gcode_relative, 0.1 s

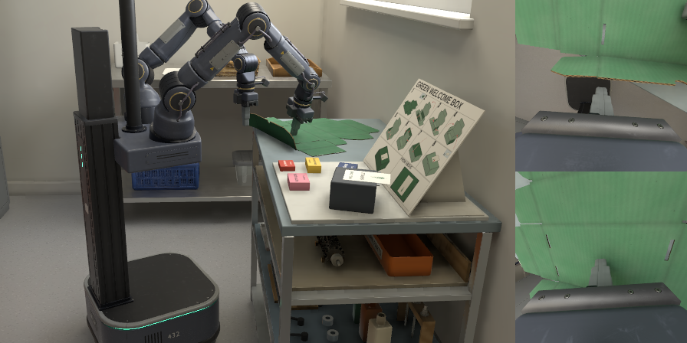R 504 -240 16, 0 34 -94, 1 -94 -34, 0. L 369 -112 38, 1 0 -100, -4 -100 0, 0. Base. Camera -595 -1858 554, 48 81 -34, 87 -50 2

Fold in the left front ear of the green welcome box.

T1 G91 G1 X0.0 Y0.0 Z0.0 A0.0 B0.0 C0.0 S1.2
T2 G91 G1 X-0.3 Y7.4 Z-5.1
